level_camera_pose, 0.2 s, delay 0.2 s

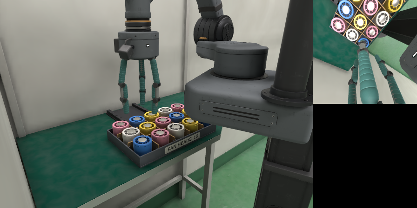R -46 215 543, -1 100 0, 88 1 47, 72. Base. Camera 389, 0 36 93, 100 1 0
R489554386499600500588501547072 B500500500

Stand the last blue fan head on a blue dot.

done
